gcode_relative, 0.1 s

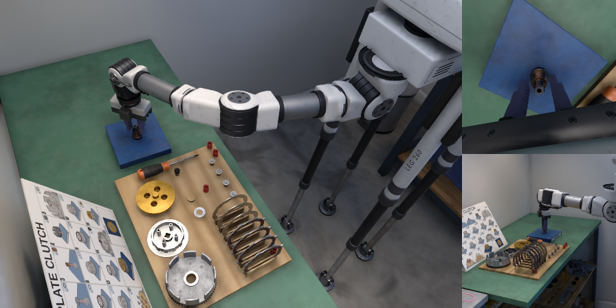R 767 -390 69, 0 0 -100, -67 74 0, 33. Base. Camera 932 410 933, -35 -52 -78, -87 49 7

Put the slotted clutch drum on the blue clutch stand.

G91 G1 X1.4 Y15.4 Z5.8 A0.0 B0.0 C-1.0 S73.0
